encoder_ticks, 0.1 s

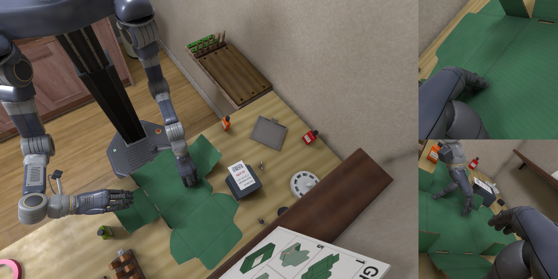R joints 35 33 -33 82 73 -86 -65, 510 -120 147, 12 36 -93, 27 88 38, 96, tips 15 -11 123, 21 104 125, 5 105 125, -13 106 122, -28 104 103. L joints 15 9 -23 93 2 -62 2, 507 149 13, 3 0 -100, -99 13 -3, 96, tips 14 14 122, 20 -101 126, 3 -108 123, -12 -104 122, -28 -102 104. Torso joints 658. Base. Camera 755 65 953, -34 27 -90, 49 87 7
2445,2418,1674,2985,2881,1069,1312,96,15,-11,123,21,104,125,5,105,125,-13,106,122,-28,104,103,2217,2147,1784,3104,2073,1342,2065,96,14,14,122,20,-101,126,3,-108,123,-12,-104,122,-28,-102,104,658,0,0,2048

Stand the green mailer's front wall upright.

2451,2396,1659,3028,2857,1066,1292,75,15,4,124,21,89,126,4,93,125,-13,94,122,-28,96,107,2220,2137,1784,3069,2079,1364,2056,88,15,1,126,20,-99,127,4,-101,125,-12,-104,121,-28,-103,103,657,0,0,2048
